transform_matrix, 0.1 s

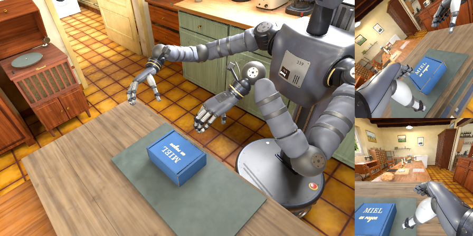R 700 -169 196, 19 67 -71, 96 1 27, 89, tips 15 -5 125, 21 99 125, 4 99 126, -13 100 121, -28 99 105. L 544 63 183, 18 -2 -98, -98 10 -18, 90, tips 15 6 124, 21 -100 125, 4 -99 125, -13 -100 122, -28 -99 105. Base. Camera 853 574 766, -26 -69 -68, -90 42 -9
right matrix: -0.191 0.963 0.189 0.700 0.739 0.015 0.673 -0.169 0.646 0.269 -0.715 0.196; gripper: 0.089; thumb: 0.015 -0.005 0.125; index: 0.021 0.099 0.125; middle: 0.004 0.099 0.126; ring: -0.013 0.100 0.121; little: -0.028 0.099 0.105
left matrix: -0.097 -0.978 0.184 0.544 -0.995 0.095 -0.019 0.063 0.001 -0.185 -0.983 0.183; gripper: 0.090; thumb: 0.015 0.006 0.124; index: 0.021 -0.100 0.125; middle: 0.004 -0.099 0.125; ring: -0.013 -0.100 0.122; little: -0.028 -0.099 0.105
base: 0.000 0.000 0.000

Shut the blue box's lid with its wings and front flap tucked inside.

right matrix: -0.192 0.964 0.186 0.692 0.738 0.017 0.674 -0.174 0.646 0.267 -0.715 0.199; ring: -0.013 0.099 0.122
left matrix: -0.097 -0.979 0.178 0.529 -0.995 0.096 -0.017 0.077 -0.001 -0.178 -0.984 0.193; thumb: 0.015 0.005 0.124; index: 0.021 -0.099 0.125; little: -0.028 -0.100 0.105
